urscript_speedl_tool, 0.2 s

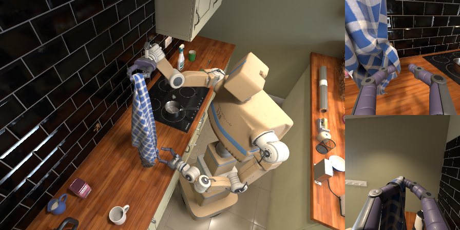R -129 449 552, -27 -17 -95, -96 0 28, 0, tips 0 -4 145, 0 7 148. L -45 1018 563, -76 11 64, 65 0 76, 23, tips 0 20 146, 0 -20 146. Camera 2165, 2 77 64, 100 -3 0

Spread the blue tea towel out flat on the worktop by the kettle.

speedl(in_tool([0.000, 0.000, -0.002, 0.00, 0.00, 0.00]), a=5) # right
rq_move(255) # right
set_thumb([0.000, 0.000, 0.000]) # right
set_index([0.000, 0.000, 0.000]) # right
speedl(in_tool([0.002, 0.002, 0.007, 0.00, 0.00, 0.00]), a=5) # left
rq_move(206) # left
set_thumb([0.000, 0.000, 0.000]) # left
set_index([0.000, 0.000, 0.000]) # left
